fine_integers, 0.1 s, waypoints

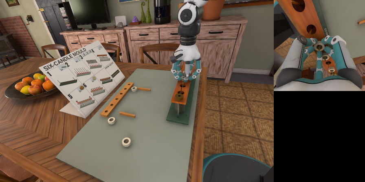R 432 -27 139, 0 0 -100, 41 -91 0, 31, tips 0 -23 146, 22 -7 146, 13 19 146, -14 19 146, -22 -7 146. Base. Camera 275 525 455, 52 -64 -56, -82 -56 -12
43238,-2682,13921,30690,6613,-28,3082,0,-2291,14640,2218,-719,14609,1331,1939,14620,-1382,1938,14625,-2236,-741,14604,0,0,0

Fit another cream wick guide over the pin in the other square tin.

43232,-2684,13888,30664,6798,-8,3586,0,-2564,14644,2497,-815,14613,1511,2115,14620,-1564,2114,14625,-2508,-834,14600,52,4,0
